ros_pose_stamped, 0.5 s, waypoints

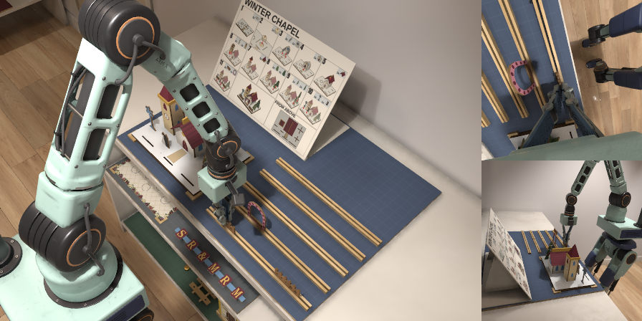R 377 -2 876, 0 -1 -100, -100 0 0, 4. Base. Camera -45 -543 1914, 42 48 -77, 75 -66 0
pose: {position: {x: 0.3767, y: -0.0023, z: 0.8764}, orientation: {x: 0.707, y: -0.707, z: 0.000, w: 0.004}}
gripper: {position: 0.0035}
base: {forward: 0.0000, left: 0.0000, turn_left: 0.000}

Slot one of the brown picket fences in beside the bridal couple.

pose: {position: {x: 0.3769, y: -0.0038, z: 0.8887}, orientation: {x: 0.708, y: -0.706, z: 0.001, w: -0.001}}
gripper: {position: 0.0000}
base: {forward: -0.0004, left: 0.0004, turn_left: 0.000}
